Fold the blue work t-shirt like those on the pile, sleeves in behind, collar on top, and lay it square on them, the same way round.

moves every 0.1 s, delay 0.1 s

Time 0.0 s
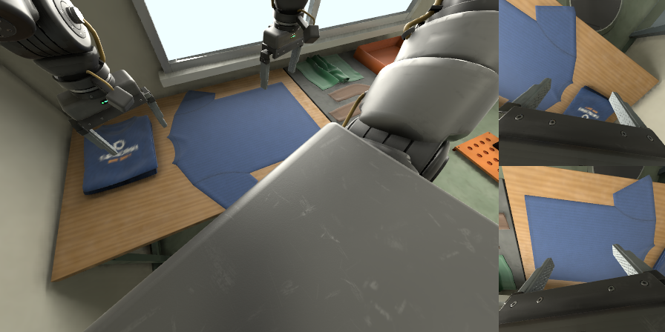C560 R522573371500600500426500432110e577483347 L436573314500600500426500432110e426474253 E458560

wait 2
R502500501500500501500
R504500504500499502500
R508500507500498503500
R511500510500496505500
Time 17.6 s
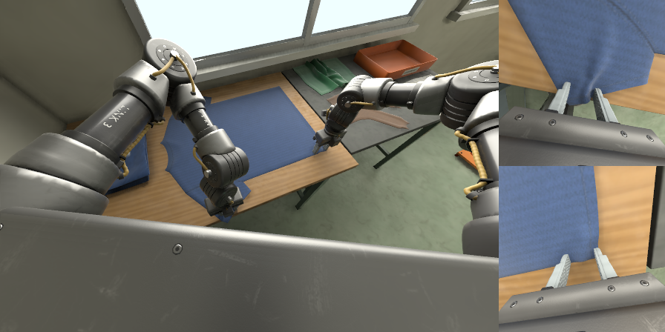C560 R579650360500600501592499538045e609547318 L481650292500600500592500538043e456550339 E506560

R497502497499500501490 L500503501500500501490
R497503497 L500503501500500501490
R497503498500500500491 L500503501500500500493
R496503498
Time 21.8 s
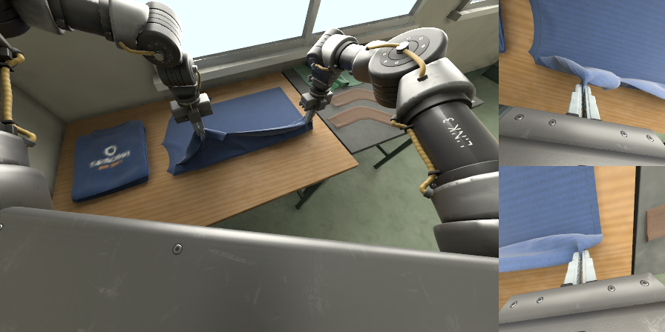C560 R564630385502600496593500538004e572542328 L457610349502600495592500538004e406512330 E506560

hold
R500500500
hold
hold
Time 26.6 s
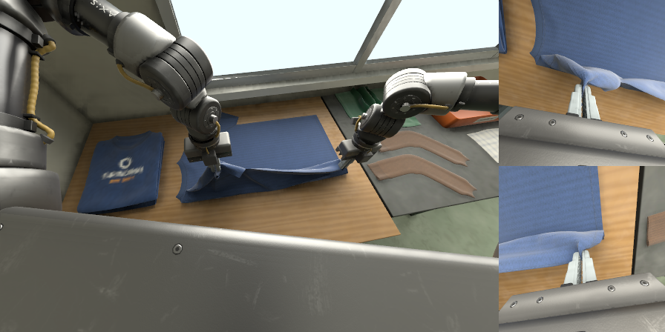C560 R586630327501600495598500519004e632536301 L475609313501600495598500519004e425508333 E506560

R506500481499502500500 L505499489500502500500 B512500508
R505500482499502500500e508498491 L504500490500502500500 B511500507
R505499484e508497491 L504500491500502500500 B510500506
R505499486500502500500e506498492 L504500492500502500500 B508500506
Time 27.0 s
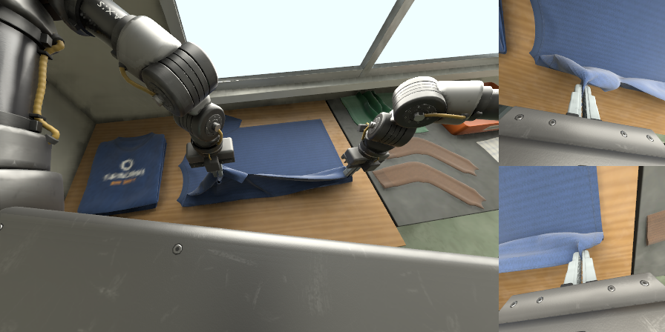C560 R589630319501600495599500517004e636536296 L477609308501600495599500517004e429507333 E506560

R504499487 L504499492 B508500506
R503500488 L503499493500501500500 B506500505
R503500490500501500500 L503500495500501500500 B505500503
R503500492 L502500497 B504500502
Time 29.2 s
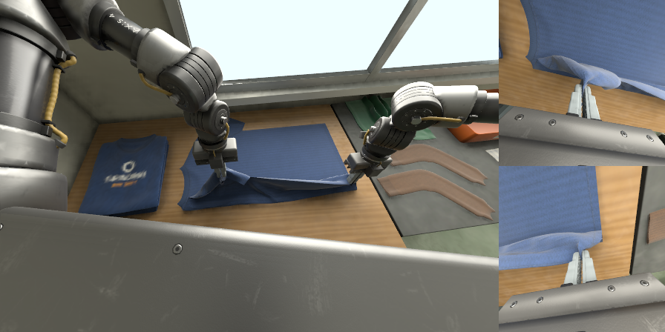C560 R591633314502599484599500513004e635537298 L479614310501599484599501513004e425516336 E506560

R498508509490499498500 L496518519490500498500
R499508508491500499500 L497517518491500498500
R499509507491500499500 L497519516492500499500
R500509506492500499500 L498520515492500499500
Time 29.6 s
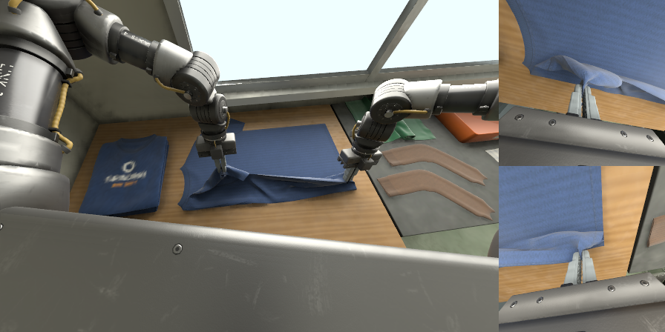C560 R591636318504596471599500514004e627537306 L477621318504596471599500513004e420524337 E506560

R499509506492500499500 L498522514492500499500
R499510506492500499500 L498523515492500499500
R499510506492500499500 L497525514493500499500
R499511505492500499500 L498526514493500499500
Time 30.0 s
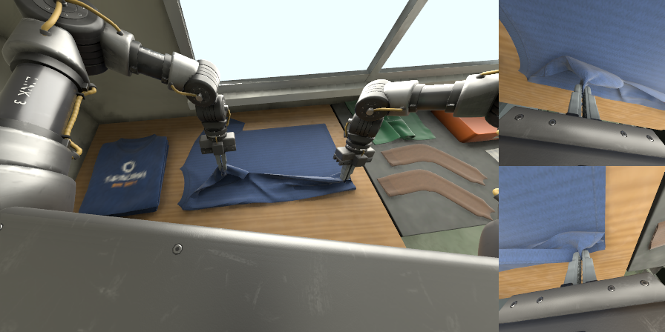C560 R590640320505591460599500513004e620541312 L476630325506591459599500513004e421532339 E506560

R499510505493500499500 L498525513493500499500
R499510505494500499500e477506514 L499523512493500499500
R500509505495500499500e478503512 L498521510494500499500
R499507504495500499500e479503512 L499519508496500499500
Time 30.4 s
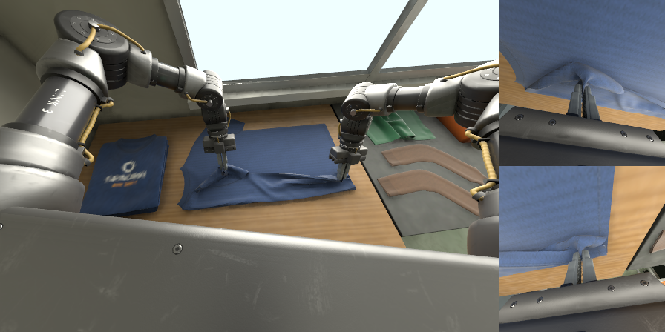C560 R590645322506587451599500513004e611545317 L475640330507587450599500513004e426541340 E506560

R499506502 L498515506497500500500
R500502502498500499500 L500508505498500500500
R500501501
hold
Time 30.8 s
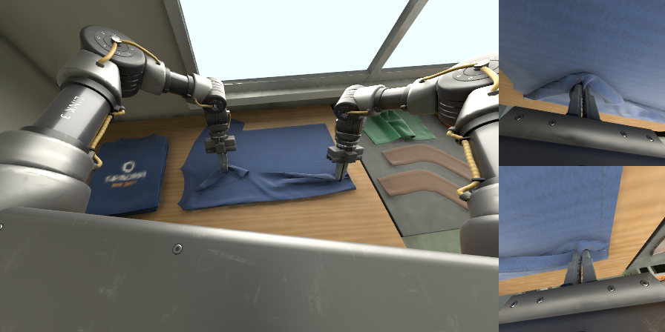C560 R590646323507584446599500513004e606546319 L475645333507584446599500513004e430546340 E506560

hold
R500500500
hold
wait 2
R500499499 L500498498
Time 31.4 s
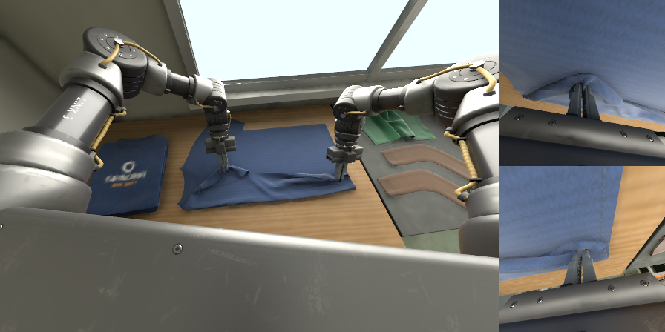C560 R590647324508584446599500513004e605546320 L475646333507584446599500513004e430546341 E506560

R500497499 L500494496
R501494498 L501488492
R501491497 L501482488
R501489495 L502476483
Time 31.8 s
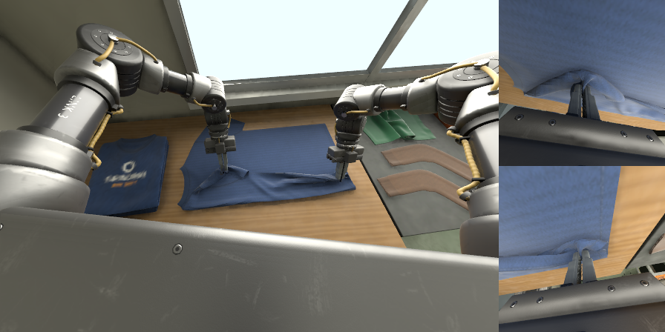C560 R590645323508584446599500513004e606546320 L475643331507584446599500513004e429545340 E506560

R500487494 L502471480
R500485493 L503468477
R501484492 L503466476
R501483492 L503465474
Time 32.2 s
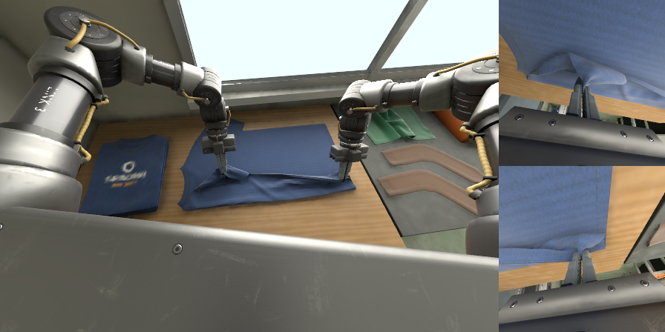C560 R590640321508584446599499513004e609542318 L476632323507584446599500513004e423539340 E506560

R501483491 L504463472
R501482491e506482495 L504463471
R501483490499500500500e503479496 L504464470
R501484489e504480495 L504466471
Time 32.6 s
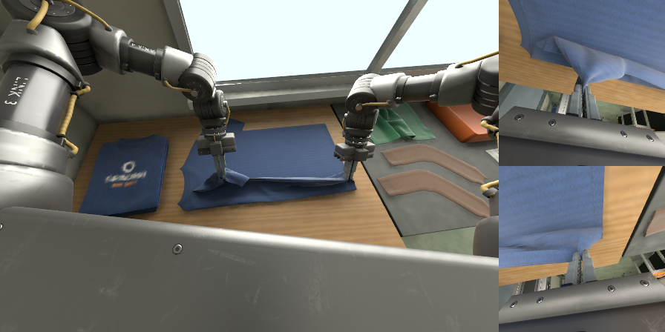C560 R590634318508584446599499513004e612537316 L478618313507584446599500513004e418531338 E506560

R501486489 L503470472
R502488489 L503473474
R502490490 L503477474
R502492489 L504484476
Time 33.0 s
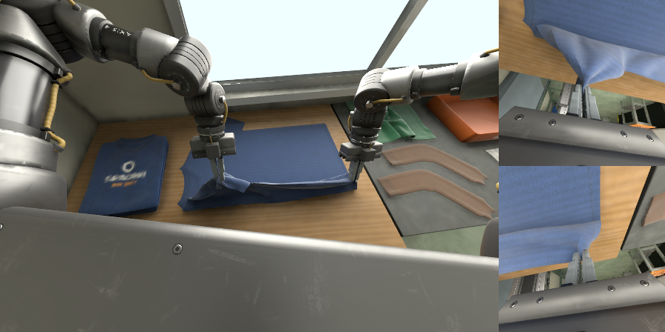C560 R591628314508584446599499513004e614530314 L479606302507584446599500513004e415525336 E506560

R501495489 L503490478
R501499488 L503496481e502498501
R502504487499500500500 L502501482498500500500e502502502
R502508484498500500500 L503505482
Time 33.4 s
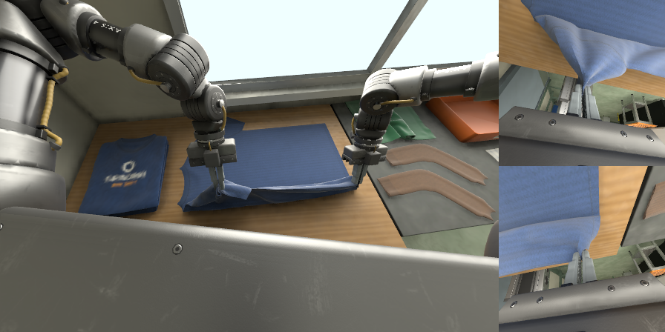C560 R592627309508584446599500513004e618529311 L480603294507584446599500513004e415523336 E506560

R503512482497500500500 L502508482497500500500
R502513482496500500500 L502510483497500499500
R502513483496500500500 L502511485496500499500
R501511487496500500500 L501512488496500499500
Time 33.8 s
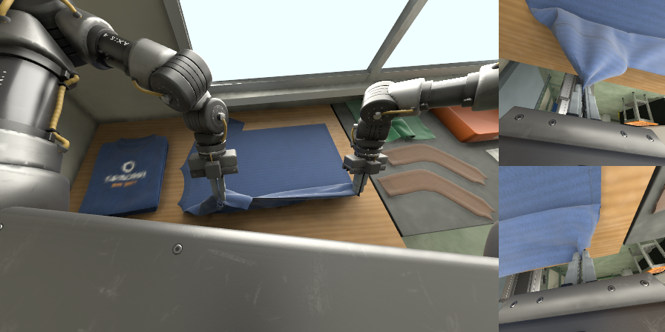C560 R593631303508581442599500513004e620532311 L481606287508582443599500513004e416527337 E506560

R501510491496500499500 L501513493496500499500
R501507496496500499500 L500514499495500499500
R500505499496500499500 L499514504495500500500
R499504502495500500500 L498516509494500500500
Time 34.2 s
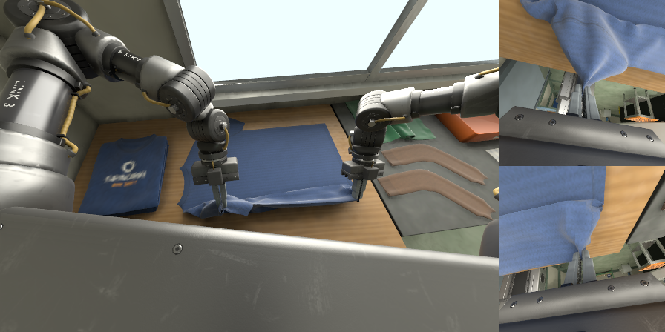C560 R593634300508578439599500513004e619537312 L482611285508579439599500513004e417533338 E506560

R499504502494500499500 L498518514494500499500
R500503503494500499500 L497521519493500499500
R500503504493500499500 L497522523492500499500
R500503504493500499500 L497523525492500499500
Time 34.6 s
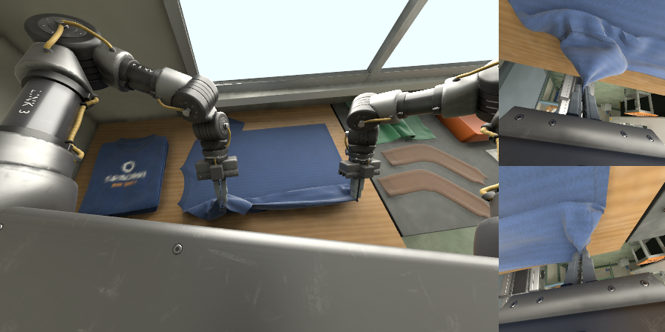C560 R593636301509573432599500513004e615539315 L481619291509572431599500513004e416540338 E506560

R500503505493500499500 L497523526492500499500e509513502
R499502505493499499500e477506512 L497522527492500499500e513512502
R499502504493500499500e475505512 L496522527492500499500e516511502
R499502504493500499500e475504511 L496520526493499499500e516512502
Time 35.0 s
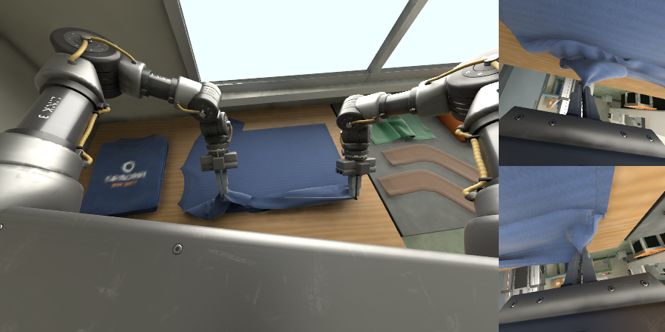C560 R593637302510566426599500514004e607543319 L479627301510564423599500513004e419545339 E506560

R499502504494500499500e477505510 L497519524494499499500e518511502
R499501504495499499500 L498516520494500499500e521509502
R499501503496500500500 L498514517495500499500
R500501502 L499509513497500500500
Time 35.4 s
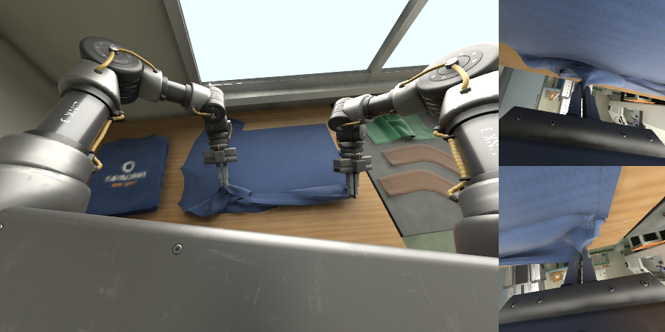C560 R592638304511560421599500514004e598545323 L478634310511556418599500513004e426550340 E506560

R501501501498500500500 L499506509498500500500
hold
L499502501
hold
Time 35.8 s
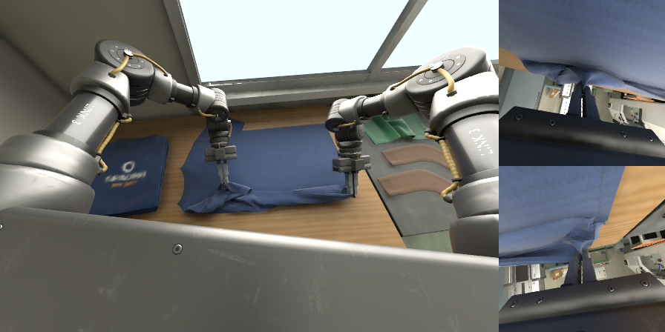C560 R592638304511558419599500514004e595546324 L478636313512554417599500514004e431551340 E506560

hold
hold
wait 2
R499498500 L500496498
R500497499501500500500 L500492497501500500500
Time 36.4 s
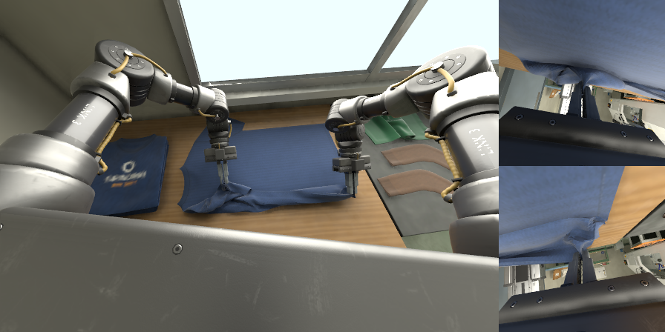C560 R592638304511558419599500514004e595546324 L478636313511554417599500514004e431552340 E506560

R500495499502500500500 L501486494
R500494498503500500500 L501482491502500500500
R500492498503500500500 L502475487502500500500
R500491498503500500500 L502472485503500501500
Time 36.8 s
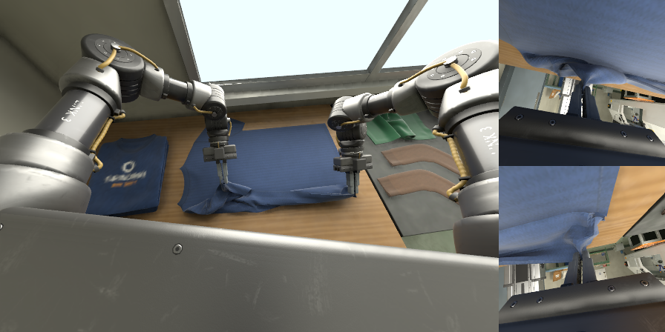C560 R592636304511560421599500514004e597544323 L478631310511556418599500514004e427549340 E506560

R500490498503500501500 L502469483503500501500
R500490498504500501500 L502468481503500500500
R501489497504500501500 L502468479503500500500
R500490497504500501500 L503470479
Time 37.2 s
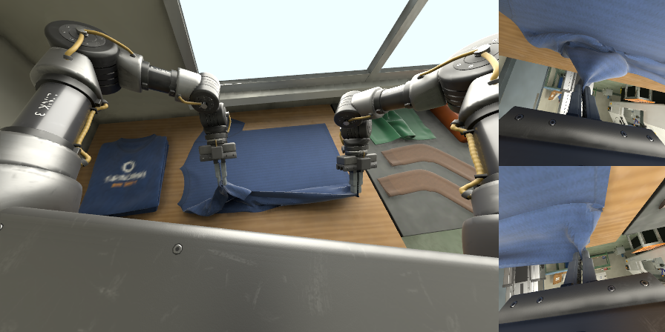C560 R592632303511564424599500514004e602539321 L479619303511559420599500514004e419543339 E506560

R500491496504500501500 L503473479502500500500
R500493497504500500500 L503477479502500500500
R501494496504501500500 L502482479
R501496496503500500500 L502489479
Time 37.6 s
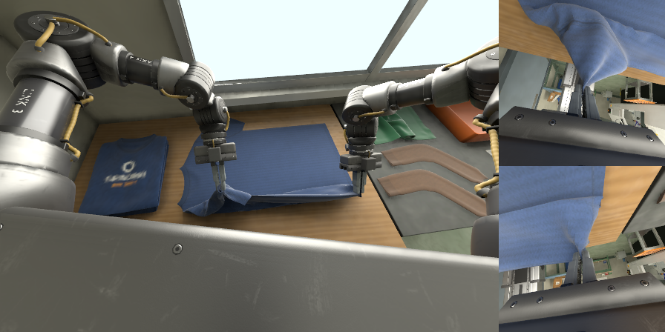C560 R593629302510568427599500514004e608535318 L480609295511562422599500514004e414539338 E506560

R501498495503500501500 L503496478e498502500
R500501494 L503501477
R501503492502500500500 L503505476
R501505490502500500500 L503508473500500500500
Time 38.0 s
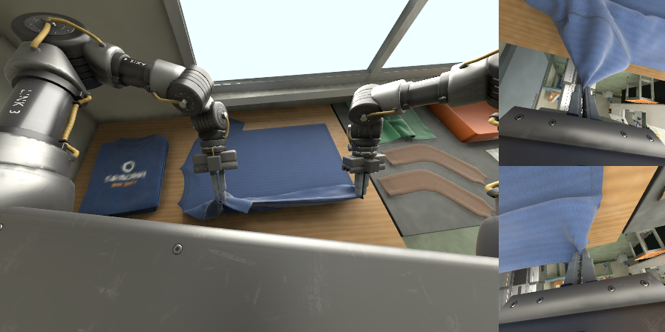C560 R593629300510571430599500514004e612533316 L481608287511562422599500514004e413539338 E506560

R502507489503500500500 L503511470
R502508487503500501500 L503513469
R502509487 L503515469
R502509486502500501500 L503516469
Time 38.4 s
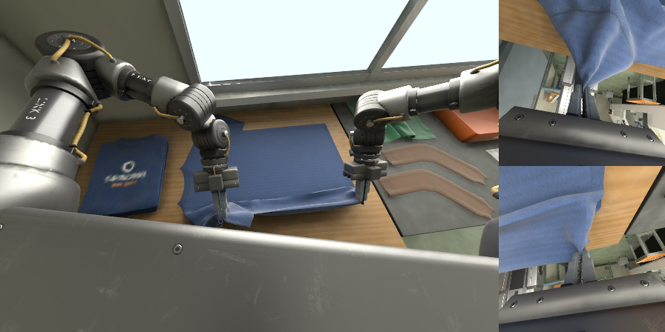C560 R594631296509573433599500514004e616534313 L482612276511562422599500513004e414546338 E506560

R502509486502500500500 L503517469
R502509486503501500500 L503516471
R501509487 L502515472
R501508487502500500500 L502514475e515517500
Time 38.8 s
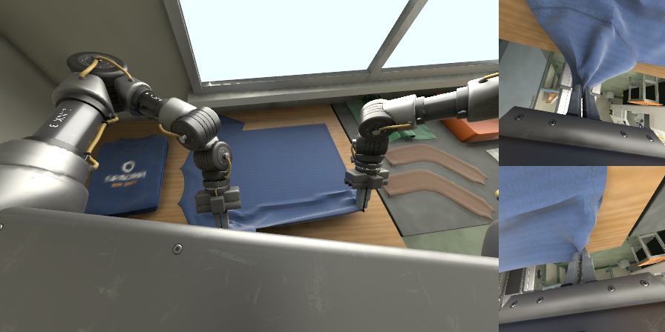C560 R594635290509575435599500513004e621536310 L484619264511562422599500513004e418555339 E506560

R501507489 L502513478e513517499
R501506491 L502511483e511514499
R501505494501500501500 L501508487
R501503496 L500505492
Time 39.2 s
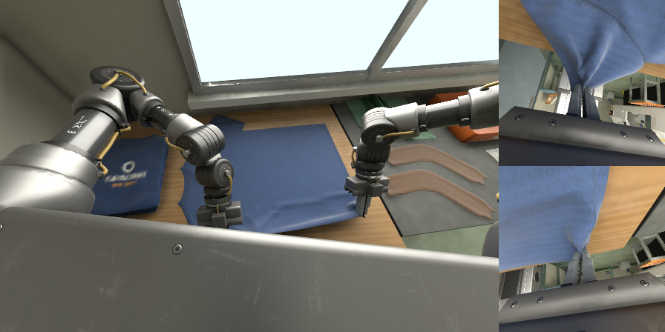C560 R595638286509576436599500514004e623538309 L485624256511562422599500514004e423562338 E506560

L500503496
R500500499
hold
hold
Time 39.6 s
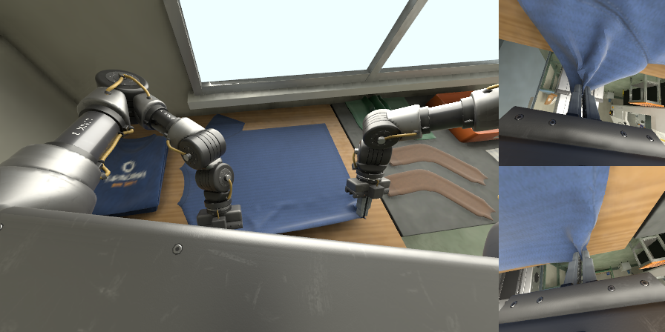C560 R595638286508577436599500514004e624539308 L485625255511562422599500514004e424564338 E506560

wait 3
R500499501 L499498502
R500499502499500499500 L499495506
R499498505 L498492511501500500500
R499498507498500500500 L498489516
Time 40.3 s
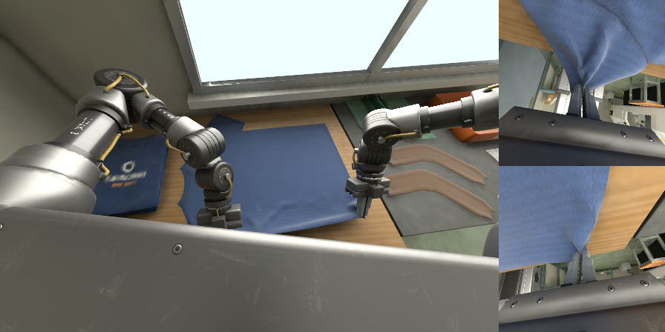C560 R595638286509576436599500514004e624539308 L484624255511562422599500514004e424563338 E506560

R498497510498500500500 L497486521501500500500
R499497511497500500500 L498483524501500500500
R498496512497500499500 L497482527502500501500
R499496513497500499500 L497482529
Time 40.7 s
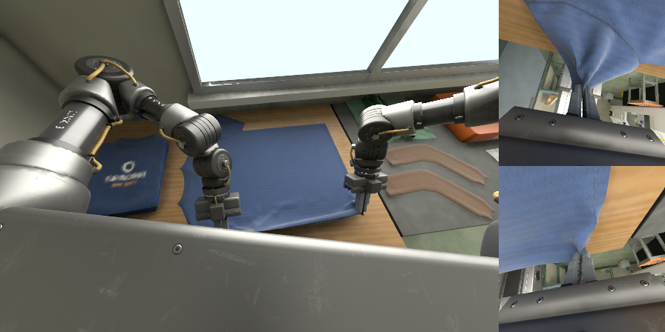C560 R594637289509575434599500514004e621538311 L483619263511563423599500514004e419556339 E506560

R498496515497500499500 L497482531
R498497515497500500500 L496482531501501500500
R498497515497500500500 L496484530
R499497515 L497486528502500500500e493476498
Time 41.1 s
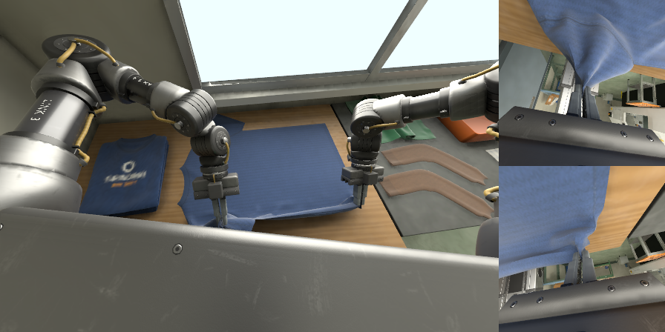C560 R594636295509572431599500513004e616538314 L482612274510565424599500514004e415546338 E506560

R498498514499500500500 L498490525
R498499513499500500500 L497493523
R498501513 L497498520
R498504514 L497502517
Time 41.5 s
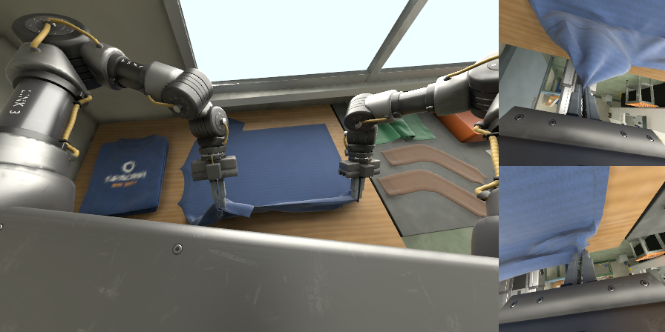C560 R593635300509570429599500513004e611539317 L481608285510566426599500514004e412539338 E506560

R498508515 L498506515
R498511515 L498508513
R498513515 L499511513
R498514515 L498513512
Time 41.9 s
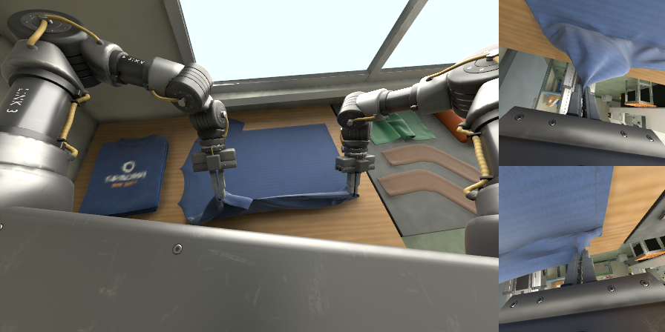C560 R592638306509570429599500513004e606541320 L480609291510566425599500514004e412538338 E506560

R498514514 L498514513
R499513512 L498514513
R499511509 L498515513
R500508506 L498515514
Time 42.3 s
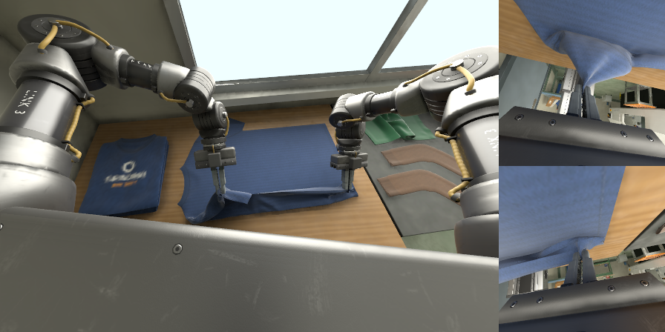C560 R592643311509570429599500513004e600546322 L479615296510566425599500514004e414540338 E506560

R500504504 L498516516
R500502502 L498517518
R499501501 L498520520501500500500
L497522523
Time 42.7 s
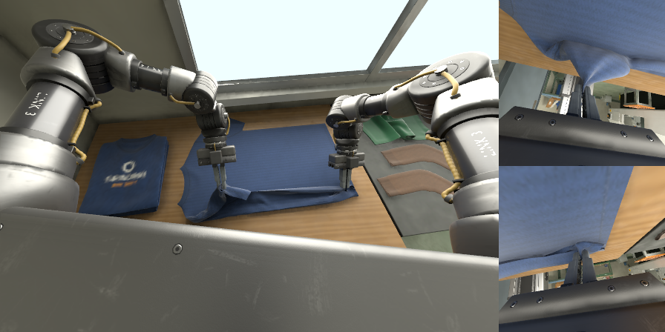C560 R592645313509570429599500513004e597548323 L479621302510566425599500513004e416542339 E506560

R500501501 L497524525502500501500
R500501501 L497525526
L497526525502500500500
L496526525502500500500
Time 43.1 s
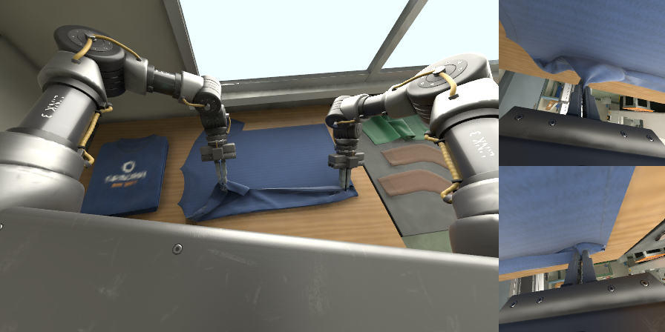C560 R591645314509570429599500513004e597549323 L478630311510567426599500514004e422545340 E506560

R500500501 L496524523
L497523522502500501500
R500501500 L498520518502500500500
L498517516502500500500
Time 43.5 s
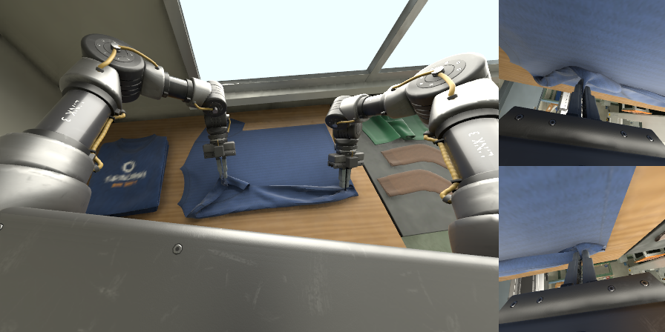C560 R591645314509570429599500513004e596549323 L476639320510568427599500514004e428549340 E506560

L498512511502500500500
L499508508
hold
hold
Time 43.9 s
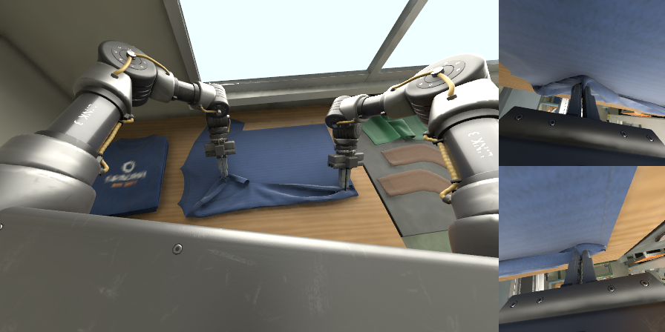C560 R591646314509570429599500513004e596549323 L475644325510569429599500513004e432552340 E506560

hold
L500500500
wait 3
R500501501500500500505 L500501500500500500506
R500502501501500500524 L500503500501500500525
R501503501502500500500 L500504501502500501500
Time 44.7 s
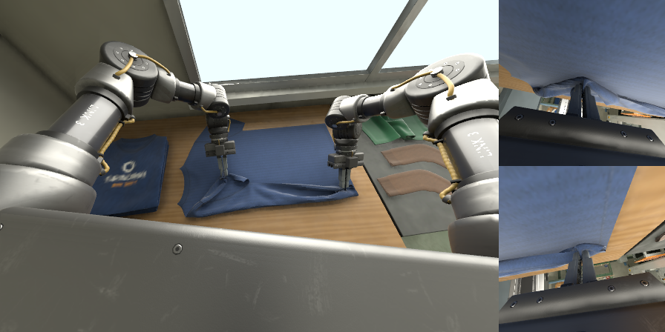C560 R591646314509570429599500513004e596549323 L475645326510570429599500514004e433552340 E506560

R501503501503500500528 L500505502503500501526
R501502501503500500500 L500504502503500500500
R501502502503500500500 L500503502503500500500
R500501504503500501500 L499502504503500500500
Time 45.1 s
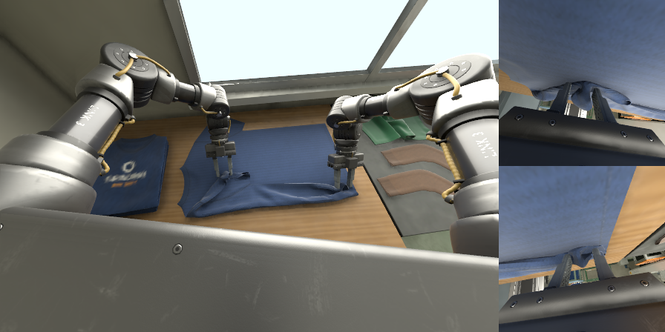C560 R591647314509572432599500513039e598549323 L475647326509572432599500513040e432553340 E506560

R500501507503500501500 L499501507503500501500
R499500510504500501500 L498500511504500501500
R499500513504500500500 L498500513504500501500
R498499517504500500500 L498500516504500500500
